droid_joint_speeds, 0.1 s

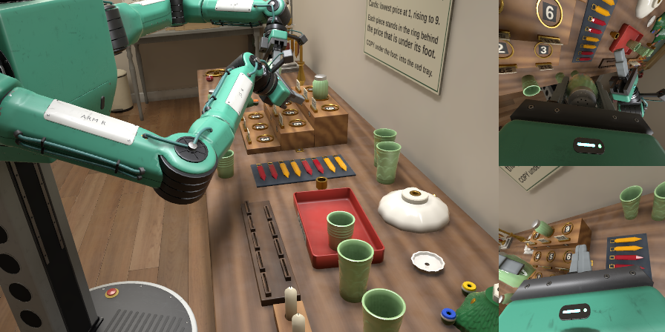R joints 64 -10 -78 84 23 -58 71, 566 340 948, 55 65 -53, 55 -76 -36, 0. L joints 98 88 -100 102 -51 78 -147, 477 447 982, 1 -64 -77, 40 -70 59, 50. Torso joints 597. Base. Camera 697 -754 1313, -22 86 -46, 97 22 -6

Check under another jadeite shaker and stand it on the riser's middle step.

[0.00, 0.00, 0.00, 0.00, 0.00, 0.00, 0.00, 1.00, -0.01, -0.02, 0.05, 0.01, -0.76, 0.01, 0.06, 0.65, 0.000, 0.000, 0.000, 0.00]
